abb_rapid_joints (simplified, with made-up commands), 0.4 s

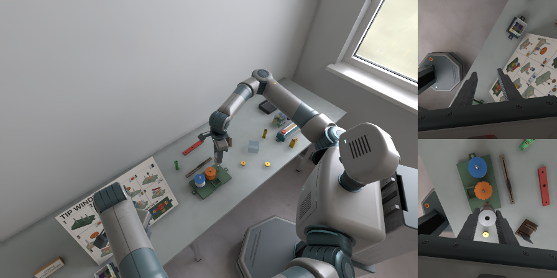R joints 98 37 -93 116 -83 89 -139, 532 -144 162, 0 1 -100, 61 -79 -1, 39. L joints 129 42 -123 86 -62 88 134, 640 338 312, -1 0 -100, 99 16 -1, 50. Torso joints 656. Base. Camera 337 460 1077, 24 -59 -77, -93 -36 -1
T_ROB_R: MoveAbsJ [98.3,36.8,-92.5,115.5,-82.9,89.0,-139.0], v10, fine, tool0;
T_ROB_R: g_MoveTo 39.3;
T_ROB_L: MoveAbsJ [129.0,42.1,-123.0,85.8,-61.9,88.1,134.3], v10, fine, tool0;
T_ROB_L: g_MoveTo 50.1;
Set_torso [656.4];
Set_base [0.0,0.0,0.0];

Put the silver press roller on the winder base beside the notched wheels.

T_ROB_R: MoveAbsJ [95.3,37.1,-93.9,116.3,-86.4,87.1,-138.6], v80, fine, tool0;
T_ROB_R: g_MoveTo 32.6;
Set_base [0.0,0.1,0.0];
